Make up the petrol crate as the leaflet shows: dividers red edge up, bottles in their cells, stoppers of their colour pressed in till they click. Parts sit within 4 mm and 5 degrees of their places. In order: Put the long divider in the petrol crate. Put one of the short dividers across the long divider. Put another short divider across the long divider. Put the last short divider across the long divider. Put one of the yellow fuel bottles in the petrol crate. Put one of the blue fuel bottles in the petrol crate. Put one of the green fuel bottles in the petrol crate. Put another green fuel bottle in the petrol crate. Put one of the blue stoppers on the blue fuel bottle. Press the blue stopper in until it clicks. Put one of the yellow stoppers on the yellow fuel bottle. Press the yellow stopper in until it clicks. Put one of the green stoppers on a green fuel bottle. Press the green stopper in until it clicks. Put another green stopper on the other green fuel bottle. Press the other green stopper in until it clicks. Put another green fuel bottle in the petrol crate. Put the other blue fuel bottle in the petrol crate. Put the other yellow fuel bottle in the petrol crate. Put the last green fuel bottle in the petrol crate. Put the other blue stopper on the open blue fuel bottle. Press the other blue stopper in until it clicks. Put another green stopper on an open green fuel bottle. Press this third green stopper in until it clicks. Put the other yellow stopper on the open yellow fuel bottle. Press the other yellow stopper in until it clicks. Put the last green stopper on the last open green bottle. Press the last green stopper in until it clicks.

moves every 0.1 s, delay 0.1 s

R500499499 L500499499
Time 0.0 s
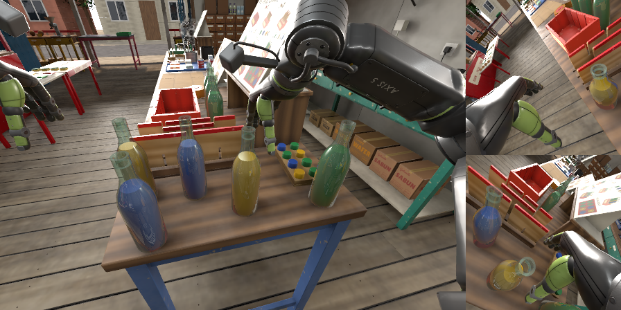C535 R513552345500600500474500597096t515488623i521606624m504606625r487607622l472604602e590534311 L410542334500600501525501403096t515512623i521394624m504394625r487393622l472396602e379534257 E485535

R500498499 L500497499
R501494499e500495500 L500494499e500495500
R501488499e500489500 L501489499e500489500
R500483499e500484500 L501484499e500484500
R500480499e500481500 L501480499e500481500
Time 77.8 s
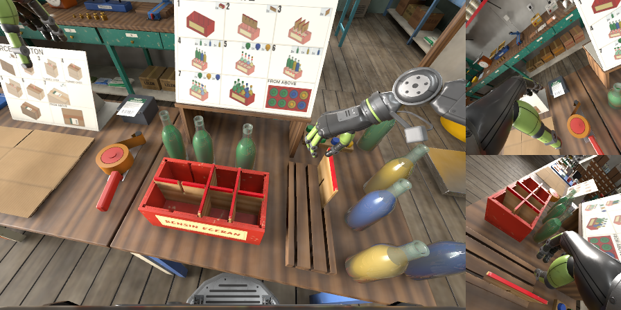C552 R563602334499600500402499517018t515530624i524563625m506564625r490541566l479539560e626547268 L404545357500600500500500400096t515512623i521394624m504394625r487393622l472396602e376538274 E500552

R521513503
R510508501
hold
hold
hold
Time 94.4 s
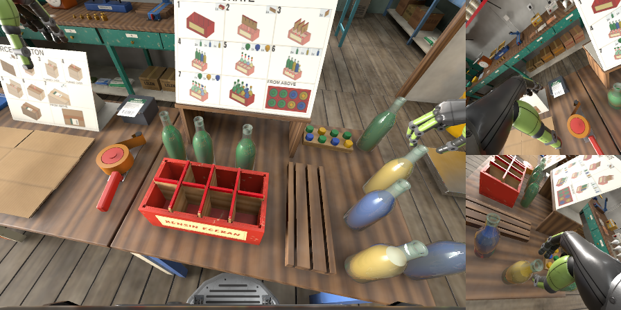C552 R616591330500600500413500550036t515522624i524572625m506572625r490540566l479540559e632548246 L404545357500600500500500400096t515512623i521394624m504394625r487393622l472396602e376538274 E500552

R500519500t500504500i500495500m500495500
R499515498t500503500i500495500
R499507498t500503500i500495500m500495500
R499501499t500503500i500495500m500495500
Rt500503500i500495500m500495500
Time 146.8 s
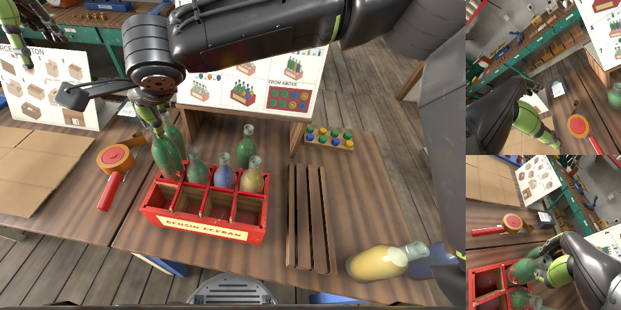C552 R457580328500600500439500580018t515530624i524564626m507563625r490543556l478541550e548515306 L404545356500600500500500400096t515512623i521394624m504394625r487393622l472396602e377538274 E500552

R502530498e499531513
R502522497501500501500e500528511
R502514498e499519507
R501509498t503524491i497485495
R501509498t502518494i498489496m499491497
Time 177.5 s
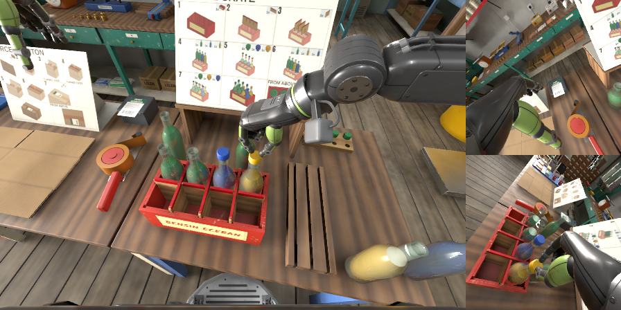C552 R511581318500600500408500539003t516533623i516559625m506544572r490540564l478539558e608527289 L404545356500600500500500400096t515512623i521394624m504394625r487393622l472396602e376538274 E500552

R501500499t500502500i501496500
R501501499t500505500i500496500
Ri500496500
R501501499t500504500i500496500
R501501499t500504500i501495500
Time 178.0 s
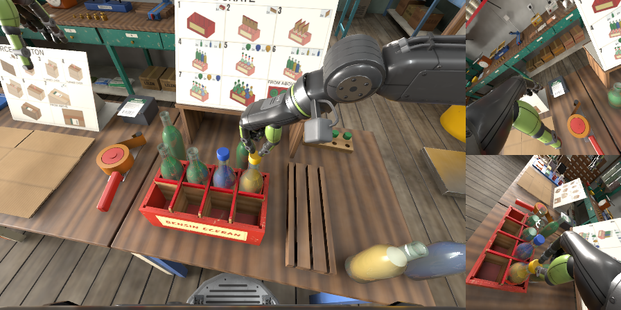C552 R511581318500600500408500539000t515537624i516555625m506543574r490540566l478539560e608527289 L404545356500600500500500400096t515512623i521394624m504394625r487393622l472396602e376538274 E500552

R501503498t500504500
R501506498t500504500
R501508499t500501499i500497499
R501511499499500500500t500507498i501492498m500500499r500500499l501500499
R502513499t501512496i502488496m500500497r500500497l501500497
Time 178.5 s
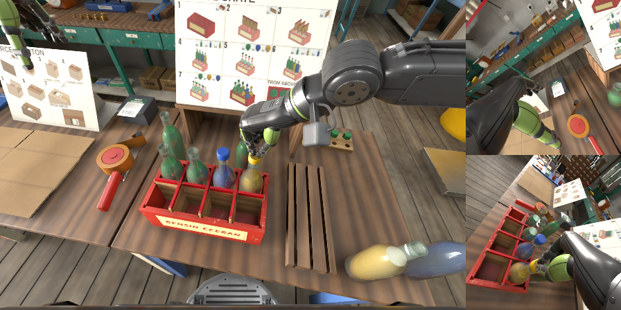C552 R511583319499600501408499539000t515538625i517551626m506543574r490540566l478539560e608528290 L404545357500600500500500400096t515512623i521394624m504394625r487393622l472396602e376538275 E500552

R502514500t501515495i502486494
R502515500i502487495m500500497r500500497l501500497
R502513500m500500497r500500497l501500498
R502505500m500500497l500500498
R501497500m500500497r500500497l500500498
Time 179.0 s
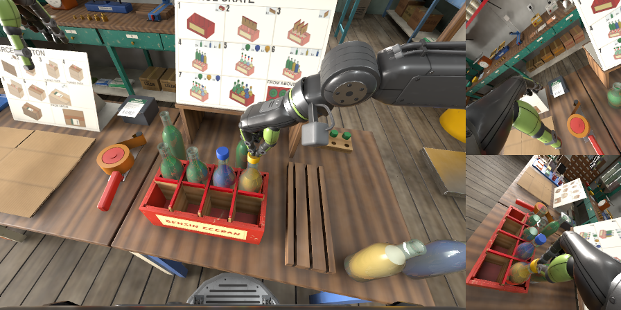C552 R511583319500600500408500539000t515541624i517550625m506544570r490540561l479539555e607529291 L404545357500600500500500400096t515512623i521394624m504394625r487393622l472396602e376538275 E500552

R501495500t502512496i502489495m500500497l500500498
Rt502511497i502491497m500500497r500501497l500501498
Rt502508498i501495498m500501498r500501499
R501498497t501508498m500501500r500501500l500501500
Rt501506499i500498500m500500503r500500503l500500502
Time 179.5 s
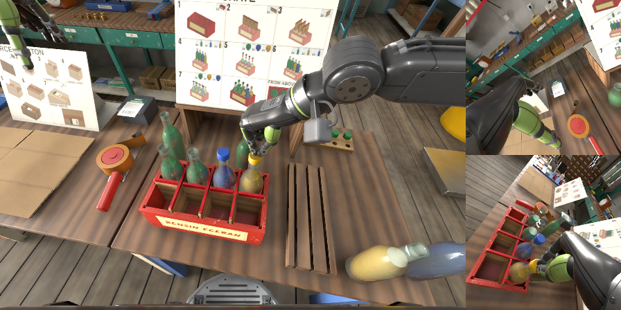C552 R512582318500600499408500539000t514539625i517549625m506544565r490541558l479540553e608528289 L404545356500600500500500400096t515512623i521394624m504394625r487393622l472396602e376538274 E500552

Rm500499504r500500504l500499504
Rt501506499i500499500m500499505r500500504
Rt501507498i501495498m500500499r500501499l501500499
R502493499t501503499i500497499m500501498r500500498l501501499e500495498
R504483500t500492500i499507501m500500501r500500501l501500501e501492495
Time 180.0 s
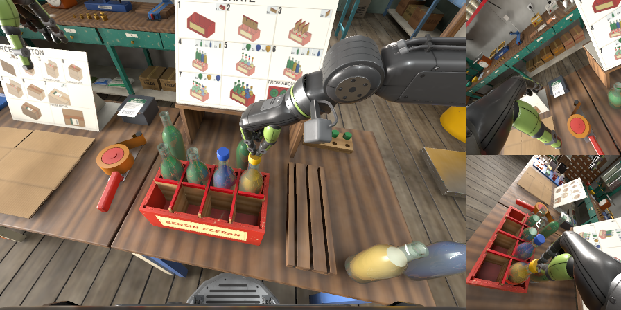C552 R512582318500600499408500539000t515541625i517552626m506544569r490541561l479540555e608527289 L404545356500600500500500400096t515512623i521394624m504394625r487393622l472396602e376538274 E500552

R511479504500503500500t500481500i498519501m500500505r500500503l500500503
R523483509500506500500t500478500i498524500m500500506r500500503
R534491515500510500500t500485500i499516499m500500502r500500502l500500502
R543501519500514500500m500500501r500500502
R546508521500515500500e520511478
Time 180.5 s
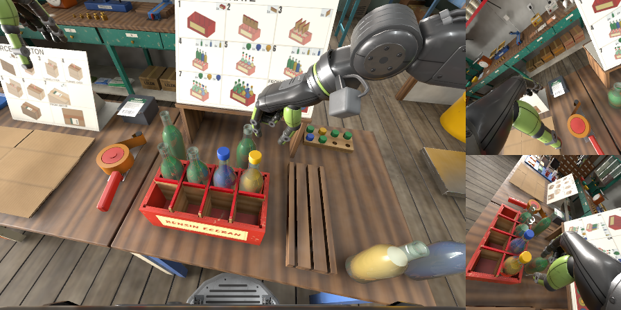C552 R523574324500600500413500549024t515520625i515574626m507544573r490541564l479540558e616528281 L404545356500600500500500400096t515512623i521394624m504394625r487393622l472396602e376538274 E500552

R547512521500516500500r500499501l500499501e518511478
R545514521500516499500r500499501
R545517521500516499500
R544518521500516500500
R544519520501516500500
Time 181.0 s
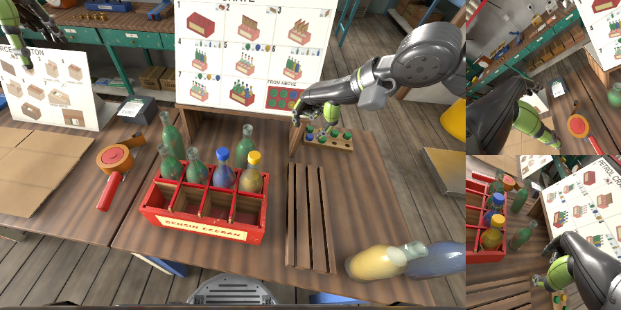C552 R548582336499600499432500573025t515519625i515575626m507544574r490540566l479539559e624536270 L404545357500600500500500400096t515512623i521394624m504394625r487393622l472396602e376538274 E500552

R543519521501516499500
R543518522500517499500e504506493
R542518522500516499500e503505495
R542518523501516500500e502506497
R542520524501517500500e500504501
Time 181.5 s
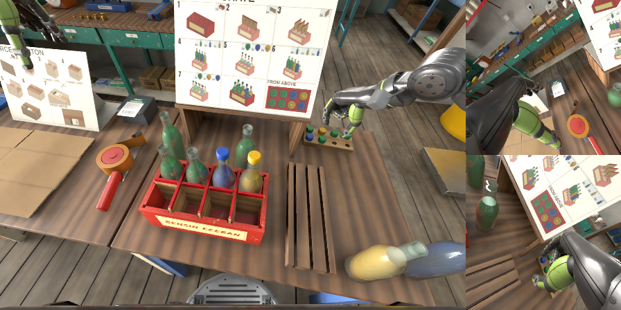C552 R571593349500600499457500590025t515519625i515575626m507544574r490540566l479539559e627541265 L404545357500600500500500400096t515512623i521394624m504394625r487393622l472396602e376538274 E500552

R541519525500516499500
R539518528500516499500
R537518529501516500500
R535518531501516499500
R533518534501516499500
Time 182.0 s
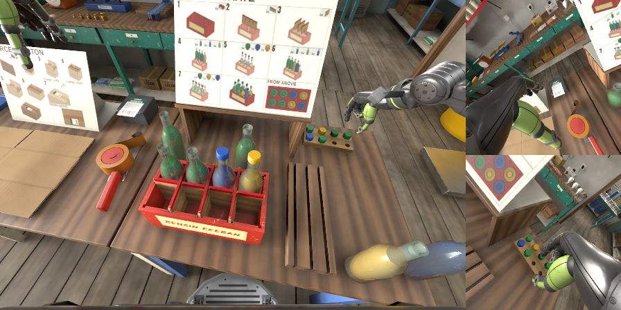C552 R593604365499600500487500599025t515519625i515575626m507544574r490540566l479539559e624543271 L404545357500600500500500400096t515512623i521394624m504394625r487393622l472396602e376538274 E500552

R530520536501516499500
R527523536501516500500
R523528532501516500500e477511533
R519534526501515499500
R513533517501511499500
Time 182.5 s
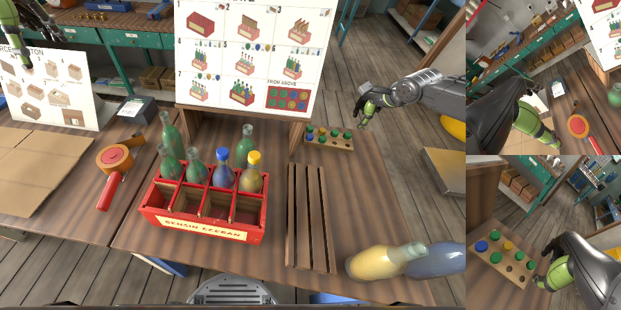C552 R609618383499600500518501598025t515519625i515575626m507544574r490540566l479539559e614549287 L404545356500600500500500400096t515512623i521394624m504394625r487393622l472396602e376538274 E500552

R506528508501506500500
R501518503
R499508500500501499500
hold
hold
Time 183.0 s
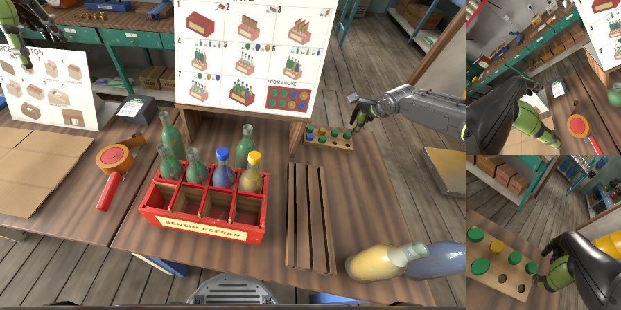C552 R611629387500600500526500597025t515519625i515575626m507544574r490540566l479539559e610554291 L404545356500600500500500400096t515512623i521394624m504394625r487393622l472396602e375538274 E500552

hold
hold
hold
R499498499
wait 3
R500510498t500505499i500496499
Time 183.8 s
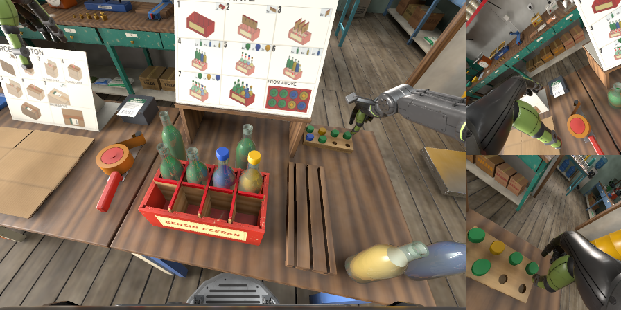C552 R611629387500600500526500597025t515519625i515575626m507544574r490540566l479539559e610554292 L404545356500600500500500400096t515512623i521394624m504394625r487393622l472396602e376538274 E500552

R500521498501500501500t501509499i501492499m500500498r500500498l500501498
R500524498t500506500i500495500m500500501r499500500l501500500
R500519498t500503500i500497500l500500501
R500510498t500503500i500497500r500500501
R500502499t500504500i500496500
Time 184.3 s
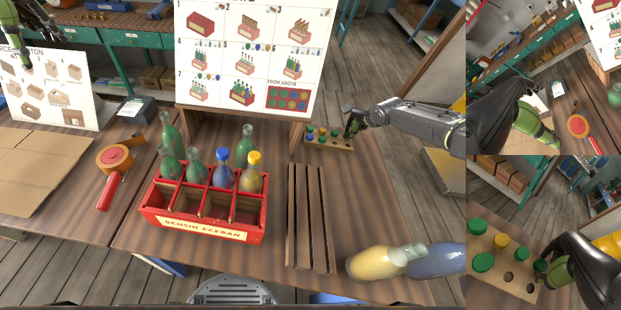C552 R611639387499600500526500597015t515526624i515568625m507543574r490540566l478539560e608559293 L404545356500600500500500400096t515512623i521394624m504394625r487393622l472396602e376538274 E500552

Rt500504500
Rt500502500i500499500m500500499
Rt501506498i501494498m500500498r500500498l501500498
Rt501510497i501490497m500500497r500500497
Rt501510497i501490497m500500497l501501497
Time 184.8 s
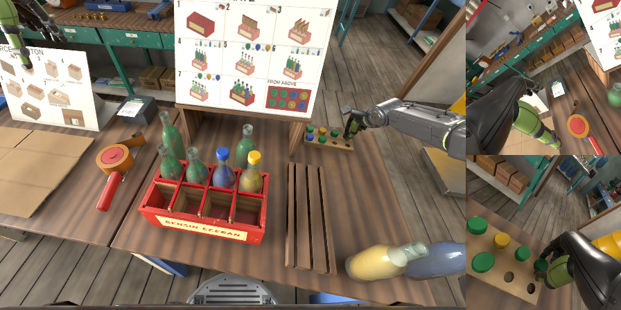C552 R611639387499600500526500597012t515528624i516566625m507544573r490540564l479539558e608560293 L404545356500600500500500400096t515512623i521394624m504394625r487393622l472396602e376538274 E500552

Rt501511497i501489497m500500497r500500497
Rm500500497r500500497l501500497
Rt501511497m500500497r500500497l500500498
Rm500500497r500500497l500500498
Rt501512497i502489497m500500497r500500497l500500498
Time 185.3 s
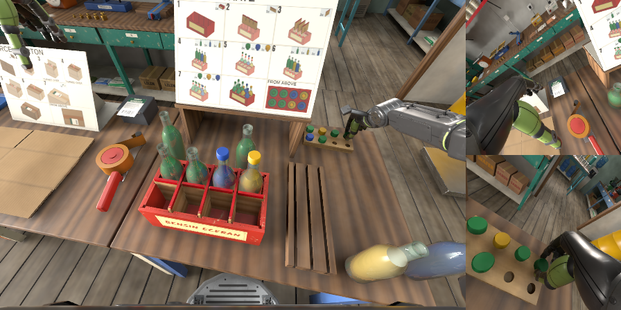C552 R611639387499600500526500597011t515529624i515566625m507544568r490540560l479540555e608560293 L404545356500600500500500400096t515512623i521394624m504394625r487393622l472396602e376538274 E500552

R500493498m500500497l500501498
R500483498m500500497r500501498l500501498e502488500
R496475494
R490472486m500501498l500501498
R483472475500499500500r499501499
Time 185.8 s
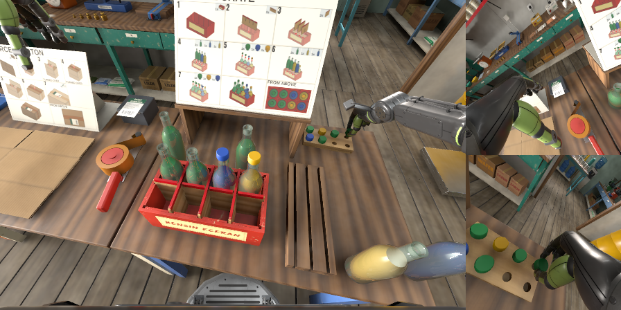C552 R609631384500600501526499597011t515529624i516566625m507544564r490541557l478541552e612553289 L404545356500600500500500400096t515512623i521394624m504394625r487393622l472396602e376538273 E500552

R477472467500498500500
R474474461499497500500
R472477458r500502499
R470479459499498500500
R468479462500497501500e511491479
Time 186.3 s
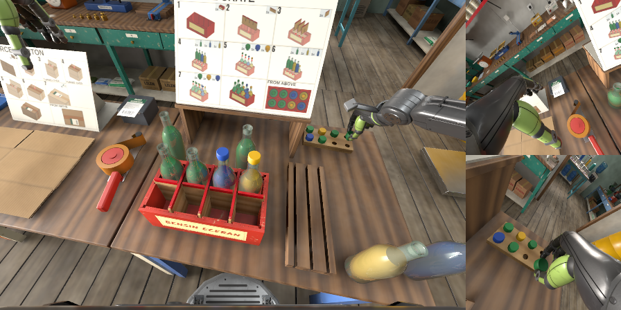C552 R595617364501600501522499597012t515529624i516566625m507545563r490543556l478542551e623545274 L404545356500600500500500400096t515512623i521394624m504394625r487393622l472396602e375538274 E500552

R466479465499497501500
R462478468499497500500
R459477472499497500500
R457477475
R456478478499498500500
